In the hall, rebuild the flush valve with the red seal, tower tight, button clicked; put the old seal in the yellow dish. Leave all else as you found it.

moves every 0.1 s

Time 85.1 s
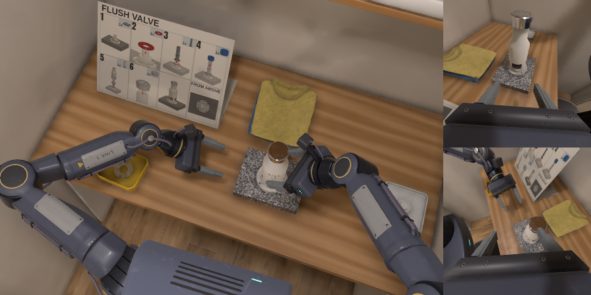C565 R527759359448577537558500582086e573680269 L493796380582557494492500400072e378751345

hold
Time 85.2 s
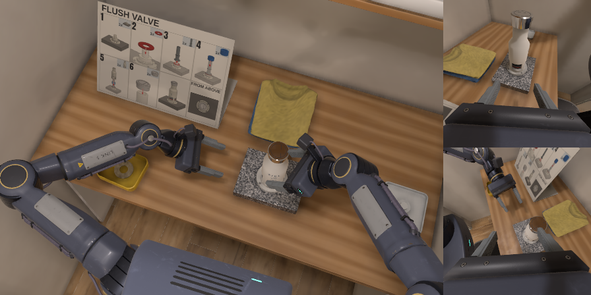C565 R527759359448577537558500582086e573680269 L493796380582557494492500400072e378751345

done
